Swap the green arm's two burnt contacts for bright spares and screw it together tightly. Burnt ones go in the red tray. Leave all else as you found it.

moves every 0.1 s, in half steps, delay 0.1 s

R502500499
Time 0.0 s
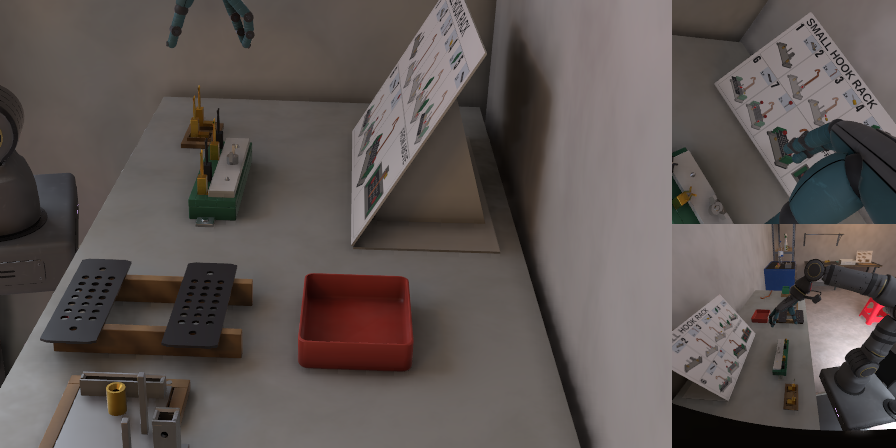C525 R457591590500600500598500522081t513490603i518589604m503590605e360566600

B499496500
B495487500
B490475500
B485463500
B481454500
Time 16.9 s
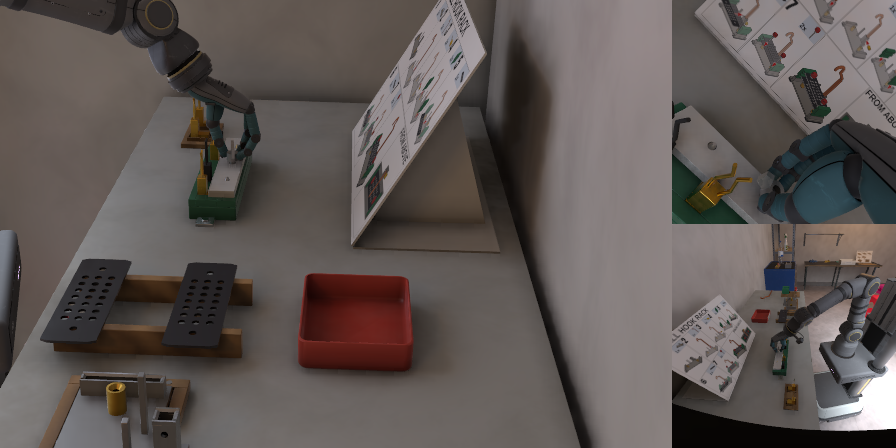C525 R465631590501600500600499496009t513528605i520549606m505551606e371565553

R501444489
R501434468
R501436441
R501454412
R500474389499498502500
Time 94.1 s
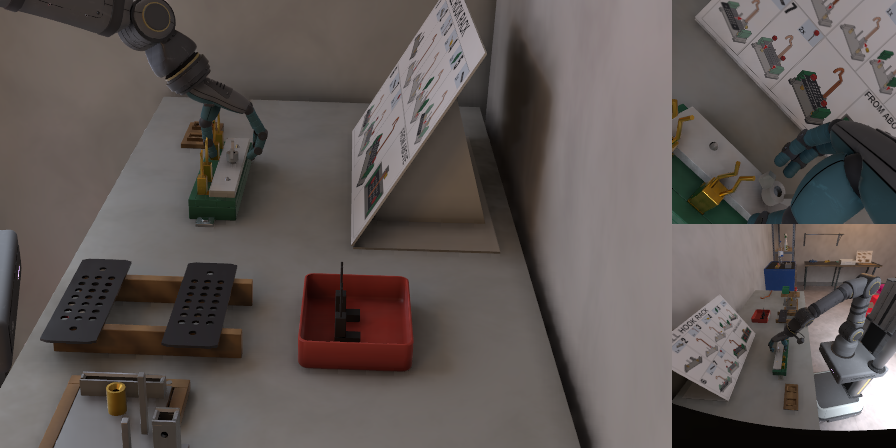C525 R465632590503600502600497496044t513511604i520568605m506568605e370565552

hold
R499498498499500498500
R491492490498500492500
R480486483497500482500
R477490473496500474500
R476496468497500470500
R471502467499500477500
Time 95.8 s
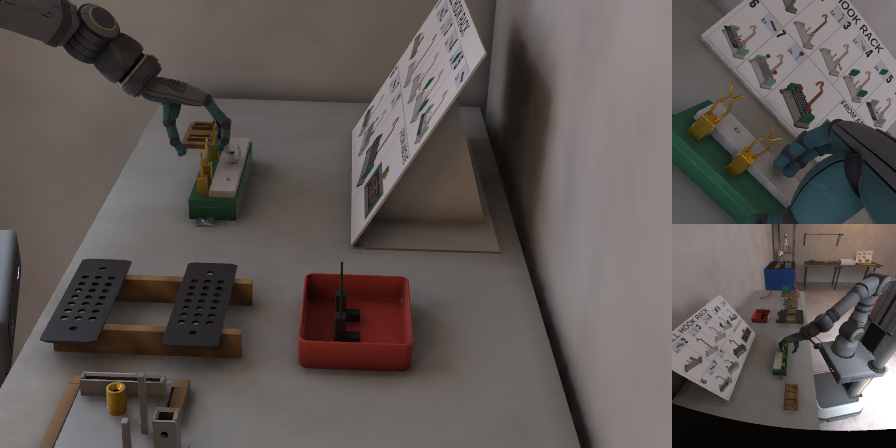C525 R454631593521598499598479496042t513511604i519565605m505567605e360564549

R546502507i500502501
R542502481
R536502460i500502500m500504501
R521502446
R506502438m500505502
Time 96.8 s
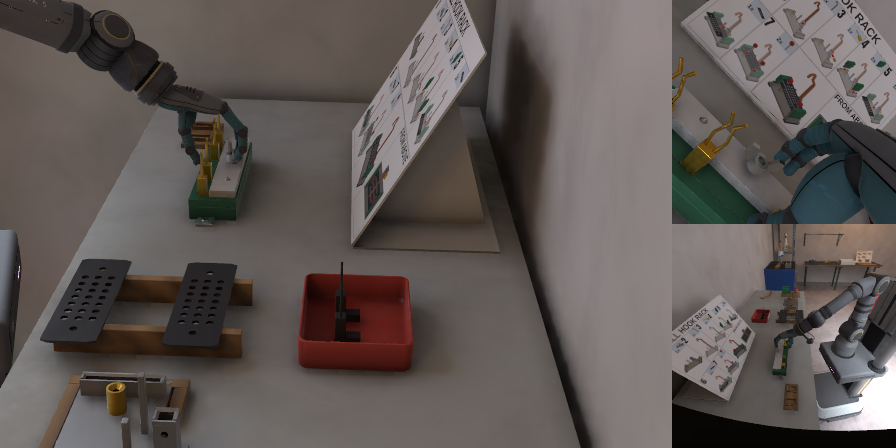C525 R458631583521598500598479497046t513511604i521571605m505570606e356564546

R466500533
R480500550i499494500m500499500
R493500561i499494500
R510500562i500495500
R524500553
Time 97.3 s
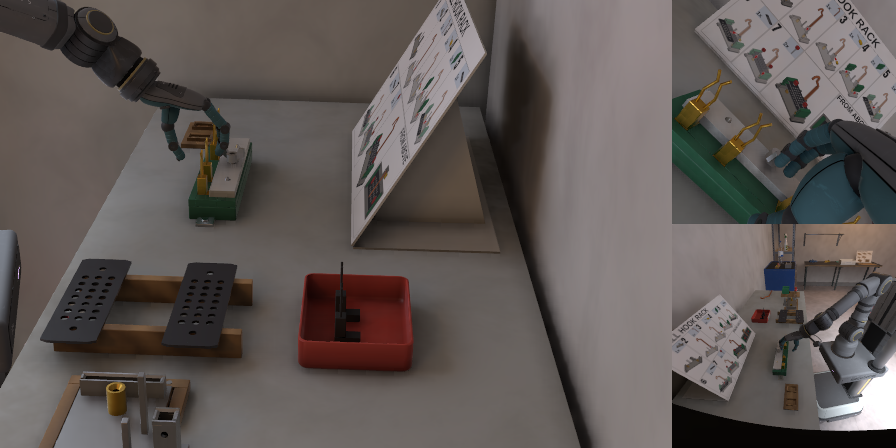C525 R453631589521598499598479496044t513511604i519567605m505568605e356564547

R537500533
R544502514i501502500
R545502491i501503500m501502500
R541502469m501503500
R527502450m501504501
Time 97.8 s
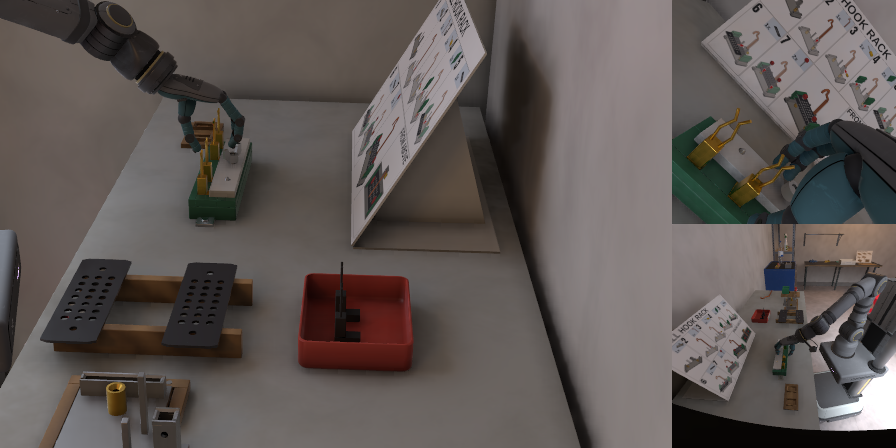C525 R459631595521598500598479496041t513511604i520566605m505565605e363564551

R513502440m501505501
R495502437m500505501
R481502443
R468500462
R459500481m499498500
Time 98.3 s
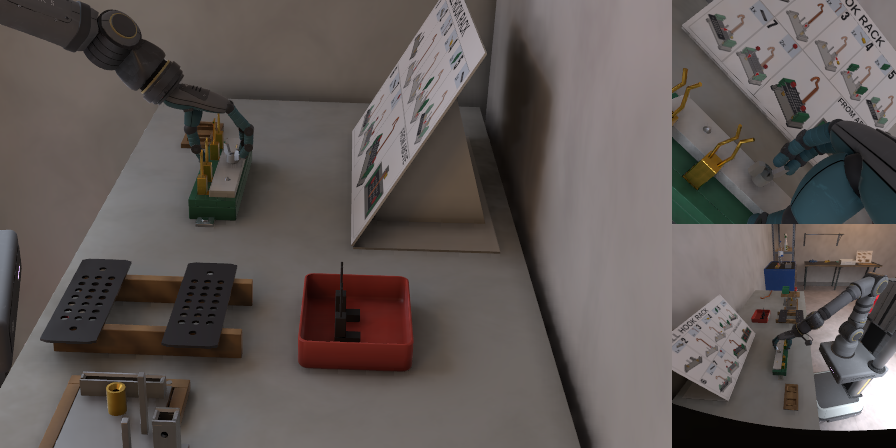C525 R460631585521598500598479497046t513511604i521569605m506570606e358564548

R457498504i499497500
R462498526m500498500
R474500545i499495500
R488500558i499494500
R506500561i500494500
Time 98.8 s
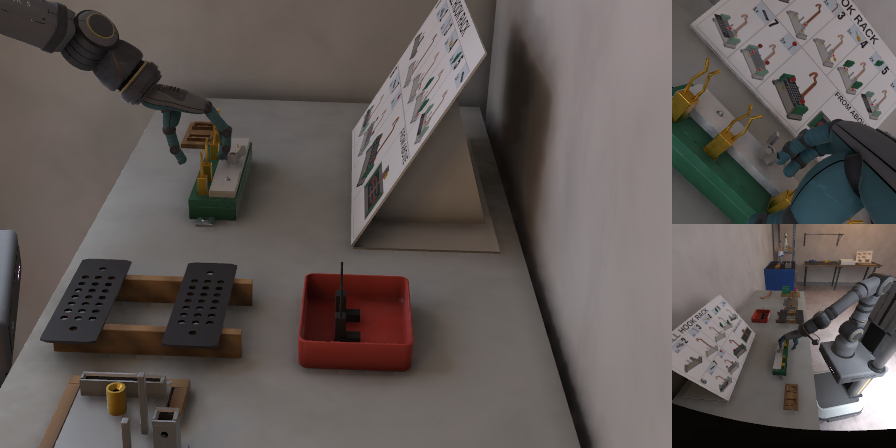C525 R453631587521598499598479496045t513511604i519569605m506568606e355565547

R521500556
R535500540i501500500
R542500523i501502500
R544502499i500503500
R542502475
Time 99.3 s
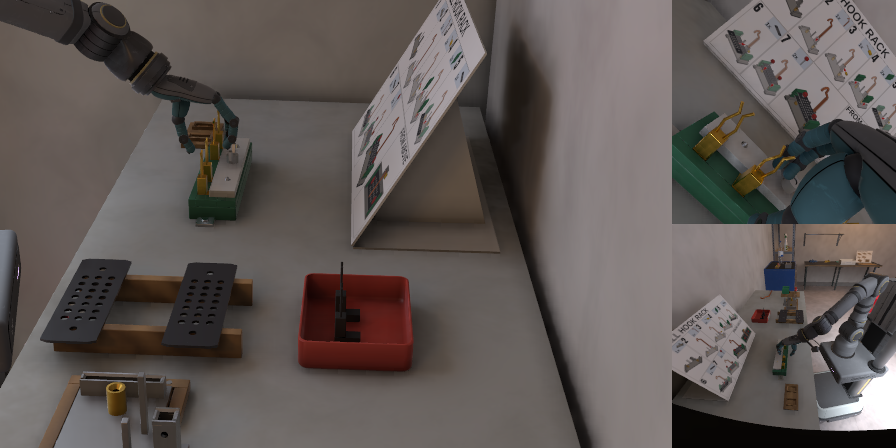C525 R457631596521598499598479496042t513511604i520566605m505565605e363564551

R530502455m500503500
R518502442i500501500m500504500
R500502437
R486502439m499504500
R472500454m499501500
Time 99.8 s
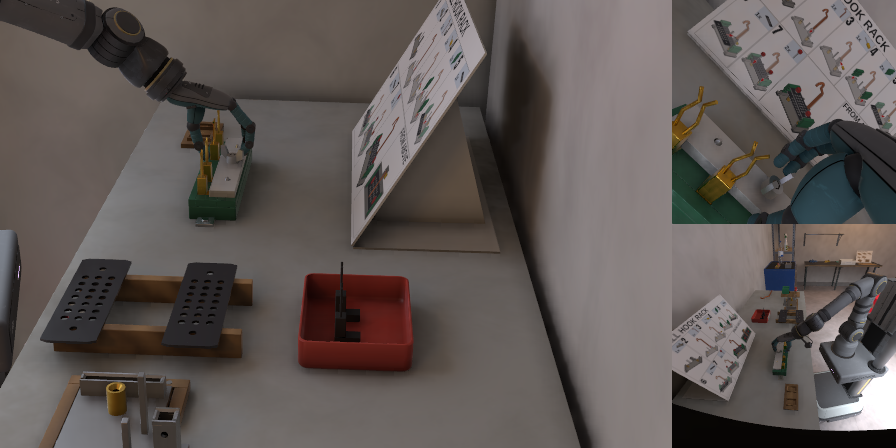C525 R461631587521598500598479497045t513511604i520568605m506570605e361564549

R461500474m499499500
R458500498m500498500
R460500518i500496500
R470500540i500495500
R483500553i500494500m500499500
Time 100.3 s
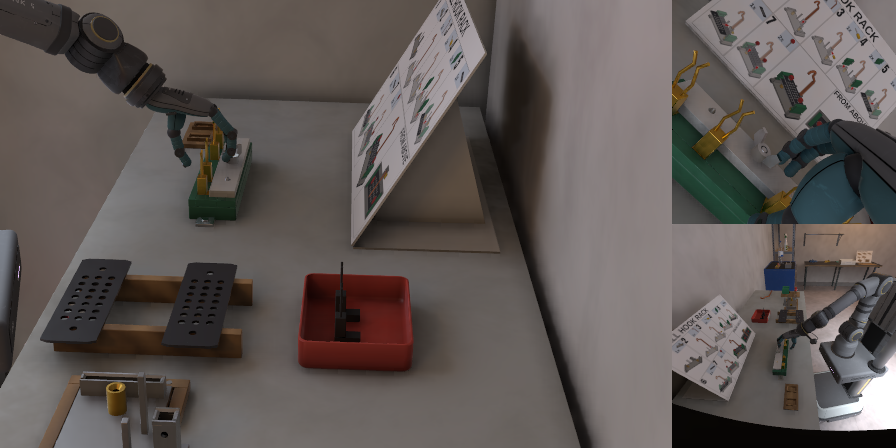C525 R455632584521598500598479496046t513511604i520571605m505569605e355565547

R500500561i500494500
R514500561i501495500
R529500548i501499500
R540500528i500501500
R543502506i500503500
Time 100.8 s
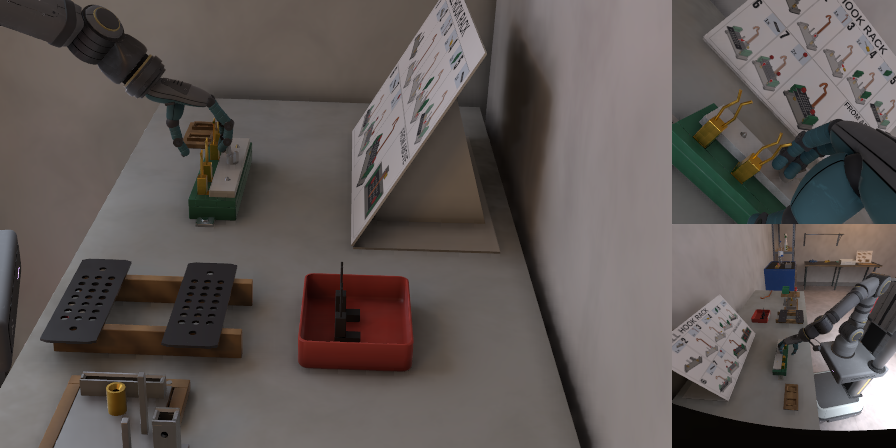C525 R455631595521598499598479496041t513511604i520564605m505566605e361564550

R545502484m501503501
R537502462m501504501
R526502446m501505501
R507502439m500505501
R490500440
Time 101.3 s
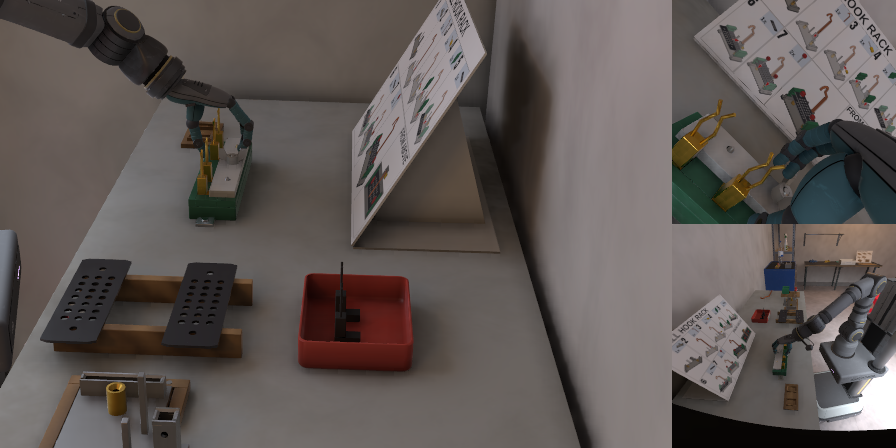C525 R462632591521598500598479497043t513511604i520567605m506567605e363564551

R480500454
R474500470m499499500
R476500484m500498500
R477500494
R476502505i499496500m500498499
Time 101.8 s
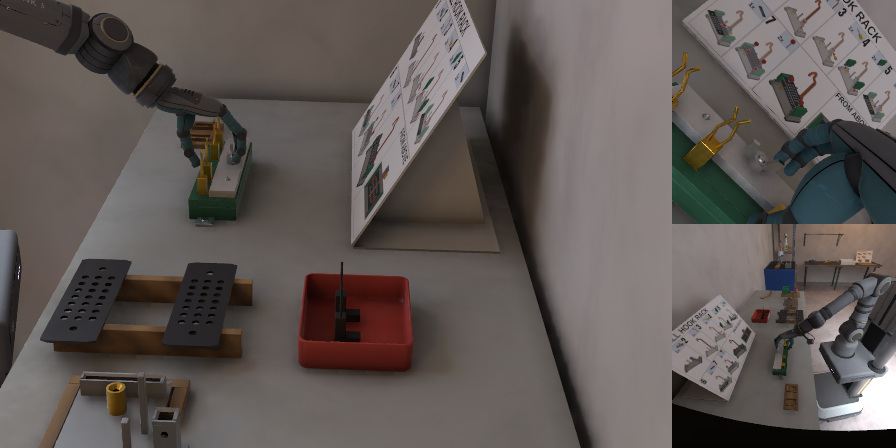C525 R458632584521598500598479497047t513511604i521572605m506569606e357564548

R476500509i498493500
R477500513i498491500
R482500516i499489500
R488500514i500488499
Ri500486499
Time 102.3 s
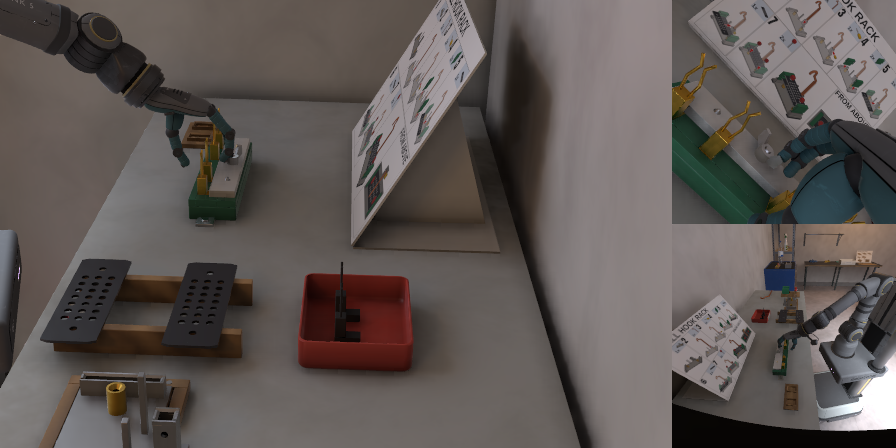C525 R455632585521598500598479496048t513511604i519575605m506568605e354565548

Ri501484499
Ri501483499
Ri501481499
Ri501480498
Ri501479498
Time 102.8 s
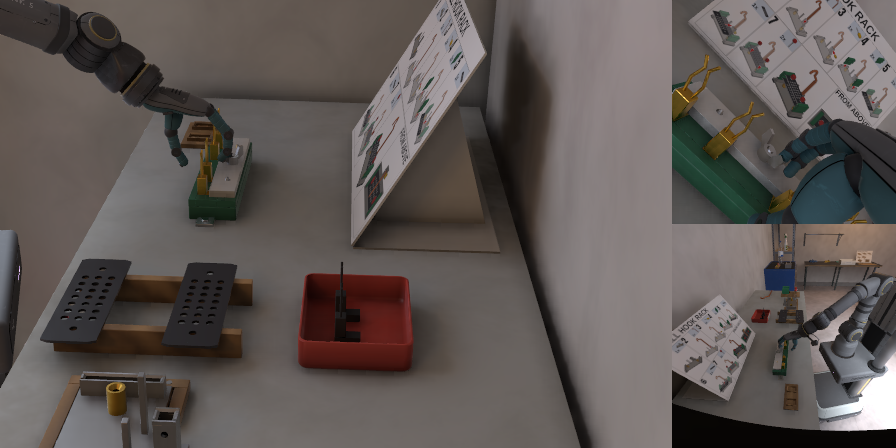C525 R454632585521598500598479495047t513511604i518574605m506568605e354565548

Ri501478497
Ri501478497
Ri501477497
Rt500495500i502481498m500505500
R495498506t500489500i503488500m500510500
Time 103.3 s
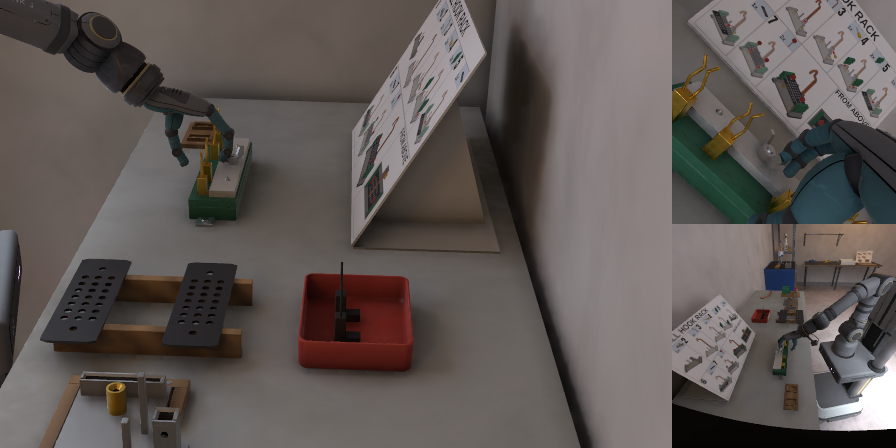C525 R455632585521598500598479495046t513511604i518572605m506568605e355565548

R499496502t500484500i503495502m500515500
R501490498t500482499i503499503m500517500
R507478494i502502502m500513500
R508452493i502503501
R507428496501498502500i501508498
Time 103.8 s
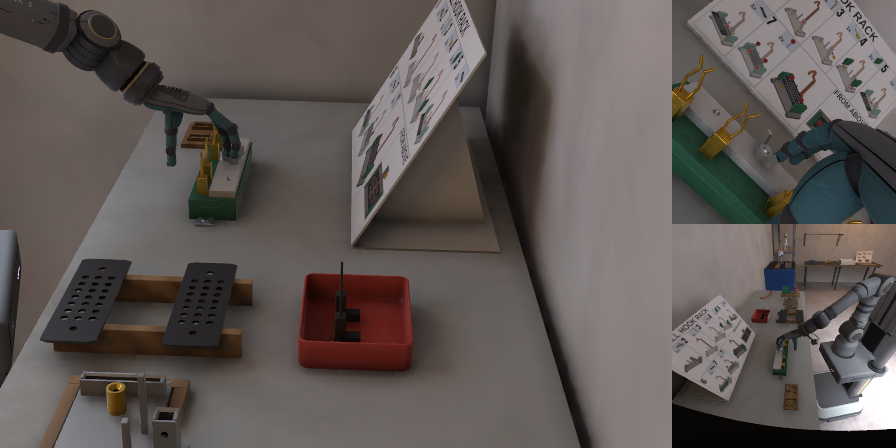C525 R455630584521598500598479496078t513491604i522575608m506588605e354565547

R503414503501500510500i499512497
R500410513501500516500i498511497
R495418525501500525500i498508498
R494428529501498531500
R494446527500498529500
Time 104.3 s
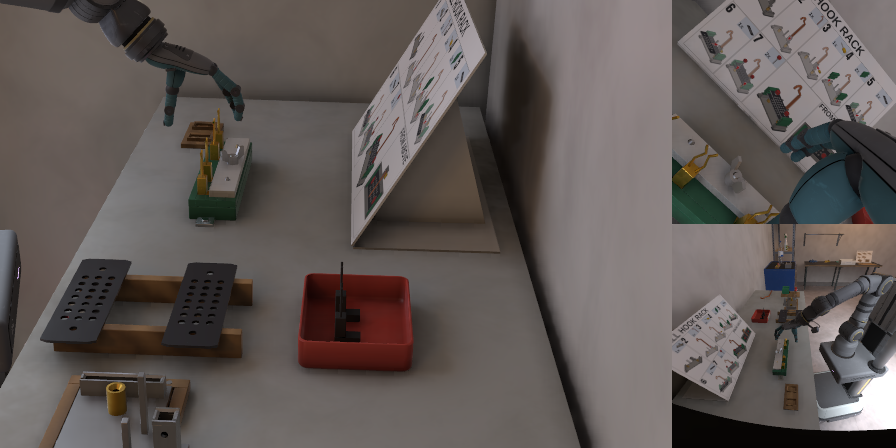C525 R455614586512599500599488496081t513490603i521588604m506589605e356564546

R494462521501498523500
hold
R500490506
hold
hold
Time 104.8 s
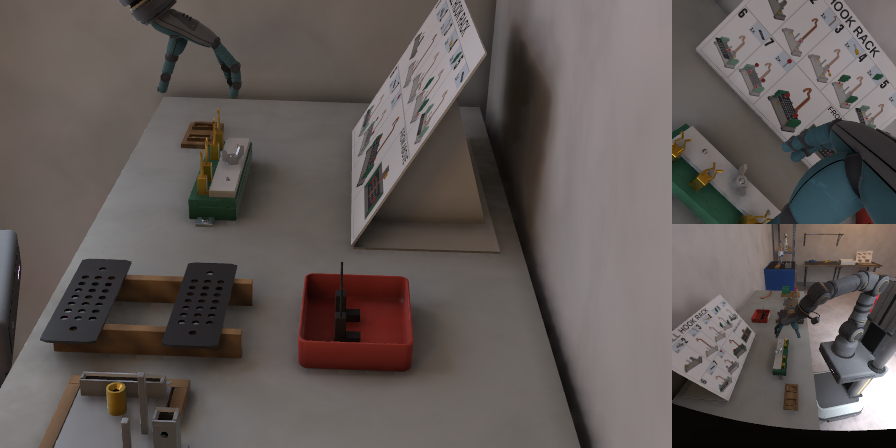C525 R453608590500600500600500497081t513490603i520589604m506589605e360564548

hold
hold
hold
hold
hold
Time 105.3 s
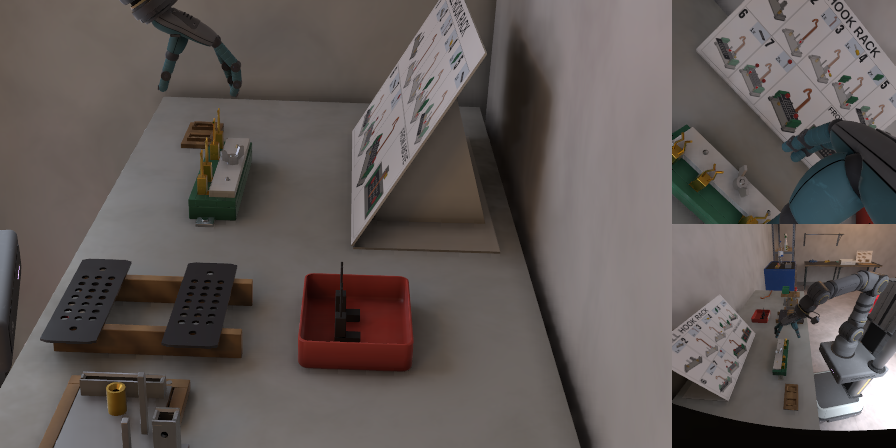C525 R453608590500600500600500497081t513490603i520589604m506589605e360564548

hold
hold
hold
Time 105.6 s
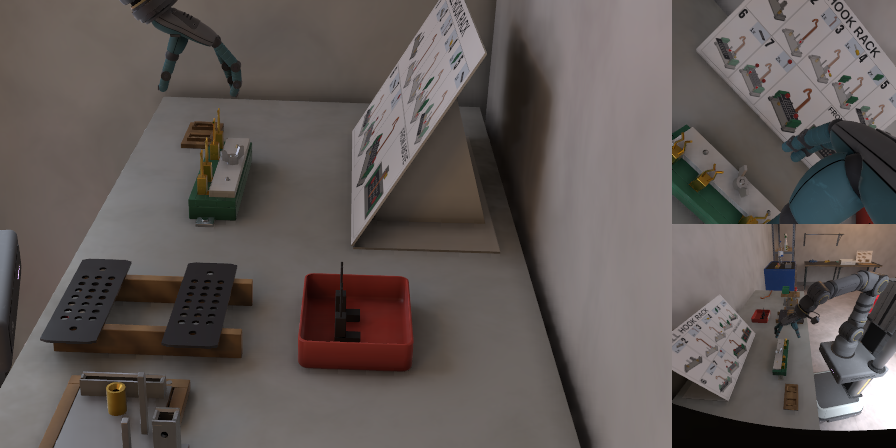C525 R453608590500600500600500497081t513490603i520589604m506589605e360564548

hold
hold
hold
hold
hold
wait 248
done
